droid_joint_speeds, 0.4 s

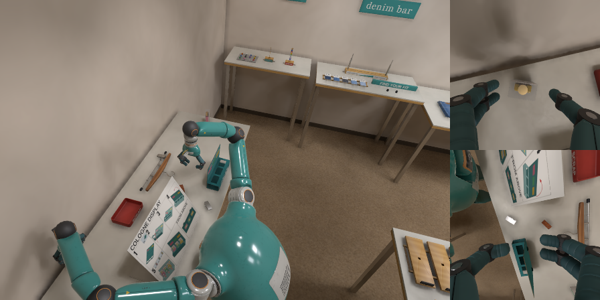R joints 161 86 -86 106 -47 115 -115, 361 -248 311, -1 0 -100, 100 -5 -1, 42, tips 0 -30 129, 12 29 130, -12 29 131. L joints 125 71 -82 73 -82 82 -68, 669 288 140, 30 -5 -95, -15 -99 1, 81, tips 0 48 146, 12 -50 147, -12 -50 147. Torso joints 375. Base. Camera -121 611 1307, 25 -70 -67, -92 -39 6

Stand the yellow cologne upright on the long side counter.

[0.00, 0.00, 0.00, 0.00, 0.00, 0.00, 0.00, 0.66, 0.000, 0.000, 0.000, 0.000, 0.000, 0.000, 0.000, 0.000, 0.000, -0.18, 0.05, 0.02, 0.09, 0.01, -0.17, -0.24, 0.39, 0.000, 0.005, 0.000, 0.000, 0.002, 0.000, 0.000, 0.005, 0.000, 0.000, 0.000, 0.000, 0.000]
